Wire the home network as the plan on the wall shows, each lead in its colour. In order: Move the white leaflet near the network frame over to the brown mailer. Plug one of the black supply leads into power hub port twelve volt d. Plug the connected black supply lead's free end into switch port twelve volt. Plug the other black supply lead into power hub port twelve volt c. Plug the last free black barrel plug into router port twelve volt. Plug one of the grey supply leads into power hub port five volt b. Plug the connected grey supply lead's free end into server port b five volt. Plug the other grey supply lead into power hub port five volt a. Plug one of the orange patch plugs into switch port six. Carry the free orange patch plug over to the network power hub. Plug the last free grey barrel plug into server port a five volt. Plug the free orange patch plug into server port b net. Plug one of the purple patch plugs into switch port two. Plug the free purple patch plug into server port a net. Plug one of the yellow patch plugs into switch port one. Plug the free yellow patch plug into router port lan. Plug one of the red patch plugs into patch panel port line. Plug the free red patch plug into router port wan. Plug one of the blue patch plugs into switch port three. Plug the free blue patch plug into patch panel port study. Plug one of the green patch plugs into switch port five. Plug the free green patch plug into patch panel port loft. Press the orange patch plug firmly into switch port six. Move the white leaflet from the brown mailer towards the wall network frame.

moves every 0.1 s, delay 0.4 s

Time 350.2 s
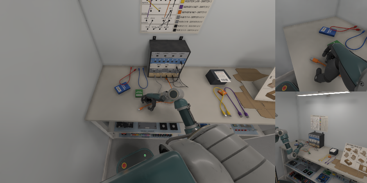C555 R512649324457583464436500577031t516516610i516579611m506544575r490540566l479539560e573628248

Rt500498501
Rt499499500
hold
hold
hold
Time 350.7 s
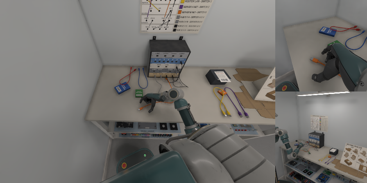C555 R512649324457583464436500577052t516501624i515593625m506544575r490540566l479539560e573628248

hold
R492499502503502500500
R484498505506505500500
R477496508508507501500
R474497509508508501500
R479500508507507501500
R486504505505505500500
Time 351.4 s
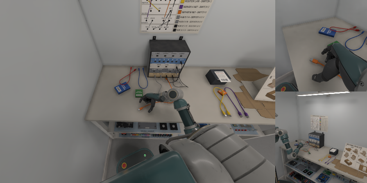C555 R510649325456584467438498578053t515500624i515593625m506544575r490540566l479539560e572628248

R493507502
R498509499
R501508496
R503505493
R505502490501500500500
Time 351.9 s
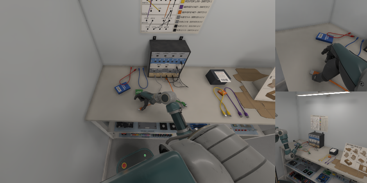C555 R500649330452586482447488584053t515500624i515593625m506544575r490540566l479539560e565631245

R506501489
R506501489t499499500
R505501490t498498500
R505501491
R504501492t497497500
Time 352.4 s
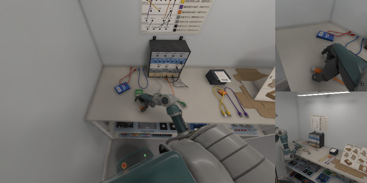C555 R502652327452586482447488584052t516501624i515593625m506544575r490540566l479539560e565631242

hold
Rt498501500i500497500
R499501499497500498500t499504496i500491491
R499502500494500496500t499509489i500488485
R498504501493500496500t500512483i501489484e497503513
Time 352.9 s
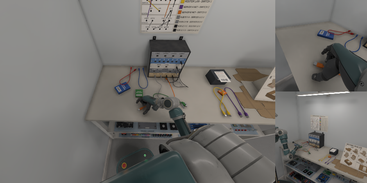C555 R504652323452586483447488584052t516502625i515593625m506544575r490540566l479539560e567630237

R499506501494500496500t501510486i502490491
R499504500496500497500t501511492i502490497
Rt501510497i501494499
R499500499t500504499i500495500
R499500499t500501500i500497500
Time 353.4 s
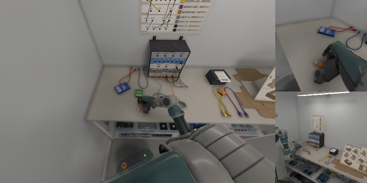C555 R504653323456587476446497584032t516514611i516577609m506544575r490540566l479539560e567630240

hold
Rt500502500
hold
Rt500504499i501495498m500500499r500500499l500500499
R499502499t500502500i500499500r500499500l500499500
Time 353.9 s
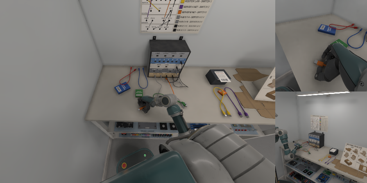C555 R504654323458587474446500584018t517523606i517568608m506544575r490540566l479539560e566630242

R499505499t501506498i501495498m500500498r500500499l500500499
R500508499t501501501i500502501m500500501r500500501l500500501
R500508499t500499501m500500501l500500501
R499508499l500500501
R499508499
R499507499r500500499l500500499
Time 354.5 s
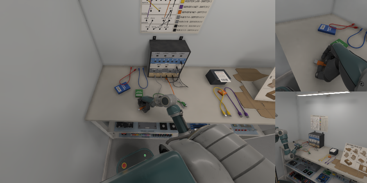C555 R504655323458587474446500584012t517528606i518565607m506544573r490540566l479539559e566630241

Ri499500500
hold
hold
R500504499i499500501
R500502499t499502501i500498501
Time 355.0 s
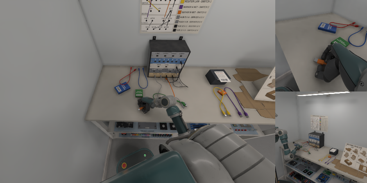C555 R504658324458587474446499584013t518527606i518567607m506543574r490540566l478539560e566630241

Rt499504501i500496501
hold
Rt500504500i501495500
Ri501495500
Ri500495500
Rt499502500i500495500
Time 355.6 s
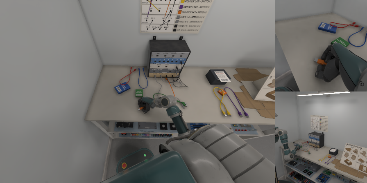C555 R504657324458587474446499584011t518528606i517566608m506543574r490540566l478539559e566630241

Rt499503500i500496500
Rt499499500i500500501
Rt500505497i501494497m500500499r500500499l501500499
Rt501512494i503488493m500500497r500500497l501500497
R499502499t502518491i504483490m500500497
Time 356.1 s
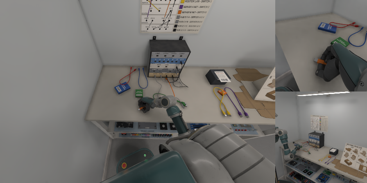C555 R504657324458587474446499584004t518532606i518559608m506543574r490540566l478539559e566630241

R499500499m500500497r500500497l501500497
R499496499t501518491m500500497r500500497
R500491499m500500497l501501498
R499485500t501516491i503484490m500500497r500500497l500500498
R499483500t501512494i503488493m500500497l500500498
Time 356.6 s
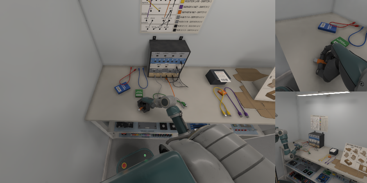C555 R504658323458587474446500584002t518534606i520558608m506543571r490540563l479539557e566630241

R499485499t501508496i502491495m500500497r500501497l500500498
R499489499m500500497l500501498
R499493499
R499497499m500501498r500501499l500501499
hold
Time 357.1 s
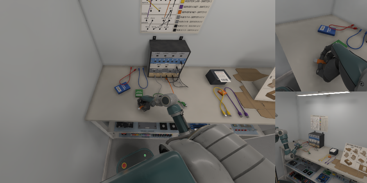C555 R504652323458587474447500585002t518534606i523557608m506544566r490540559l479539553e567630242

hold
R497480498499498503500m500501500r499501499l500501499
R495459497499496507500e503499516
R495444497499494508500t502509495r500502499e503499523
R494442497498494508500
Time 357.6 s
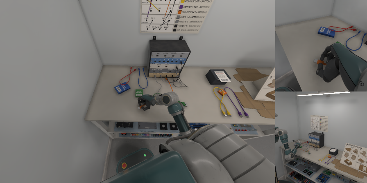C555 R504649323458587474446500584003t518534607i519558608m506544563r490541557l478541551e568630243

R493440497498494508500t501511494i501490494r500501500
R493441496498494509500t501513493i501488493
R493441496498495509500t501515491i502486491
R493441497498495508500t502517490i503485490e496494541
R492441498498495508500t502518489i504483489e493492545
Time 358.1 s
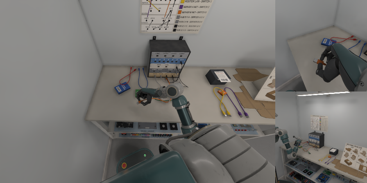C555 R502627322451581468440495580003t519534607i519558608m506545563r490543556l478542550e569630251

R490443499498495508500e492489546
R488444499498495508500t502520488i503482488e492485546
R487444500498495507500e490482548
R486445500e490477550
R484446501e490471551
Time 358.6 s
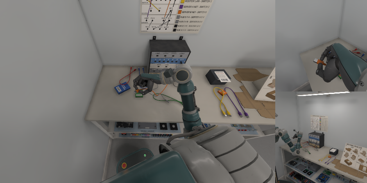C555 R498596320443572461434489575003t518534607i519558608m506545563r490543556l478542550e568627271

R483447502e489466550
R482447503500500501500e486463548
R481448504e493457544
R480448504e499452539
R481449504
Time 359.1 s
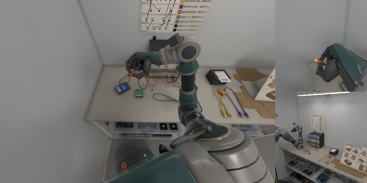C555 R491569321441568456431486571003t518534607i519558608m506545563r490543556l478542550e564616297

R480449504
R479449504
R479449505
R481449504e473455520
R481451504
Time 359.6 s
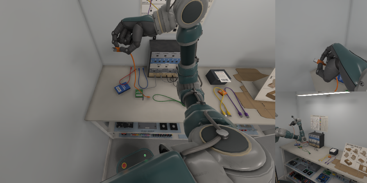C555 R482543324441567456431486571003t518534607i519558608m506545563r490543556l478542550e559593319

R484458503
R487468502
R493482500
hold
hold
